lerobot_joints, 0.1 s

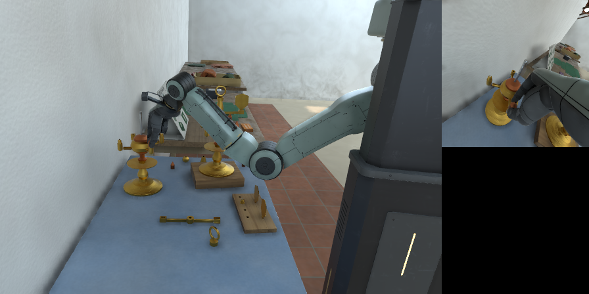R joints -83 43 89 -24 -98 50, 228 707 218, -9 22 -97, 89 46 2, 5, tips 20 39 148, 22 71 150, 8 54 76, -14 52 67. Torso joints 569. Base. Camera -787 351 602, 93 10 -35, 13 -99 5
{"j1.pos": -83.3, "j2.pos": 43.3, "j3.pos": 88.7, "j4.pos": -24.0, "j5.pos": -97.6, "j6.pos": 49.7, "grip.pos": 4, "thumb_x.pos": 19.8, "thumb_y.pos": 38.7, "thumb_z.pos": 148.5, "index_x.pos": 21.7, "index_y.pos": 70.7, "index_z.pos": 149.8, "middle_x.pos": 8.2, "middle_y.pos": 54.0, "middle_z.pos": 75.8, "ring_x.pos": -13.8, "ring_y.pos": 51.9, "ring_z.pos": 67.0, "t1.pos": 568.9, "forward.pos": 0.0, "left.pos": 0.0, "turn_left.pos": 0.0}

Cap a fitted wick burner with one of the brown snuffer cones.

{"j1.pos": -83.3, "j2.pos": 43.2, "j3.pos": 88.6, "j4.pos": -24.0, "j5.pos": -97.4, "j6.pos": 49.8, "grip.pos": 0, "thumb_x.pos": 20.8, "thumb_y.pos": 41.7, "thumb_z.pos": 147.5, "index_x.pos": 21.7, "index_y.pos": 67.7, "index_z.pos": 148.8, "middle_x.pos": 8.2, "middle_y.pos": 54.0, "middle_z.pos": 75.7, "ring_x.pos": -13.8, "ring_y.pos": 51.1, "ring_z.pos": 67.4, "t1.pos": 568.9, "forward.pos": -0.1, "left.pos": 0.0, "turn_left.pos": 0.0}
